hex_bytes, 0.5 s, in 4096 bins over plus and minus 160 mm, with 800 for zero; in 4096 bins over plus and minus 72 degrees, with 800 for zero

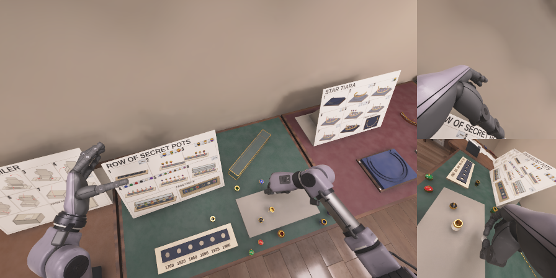R 280 825 209, 1 100 0, -100 1 9, 1, tips 15 34 109, 22 54 110, 5 45 63, -12 42 56, -28 39 51. L -257 470 191, 73 13 67, 62 28 -73, 96, tips 15 12 123, 26 -105 124, 5 -106 125, -16 -106 122, -40 -102 103. Base. Head -17 60. Camera 877, 0 87 50, 100 0 0

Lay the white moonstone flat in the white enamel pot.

ABB85183F7FC7FA80FFFF800800800800800800800800800800800800800800800800800800800800800000800800800800800800800800800800800800800800800800800800800800
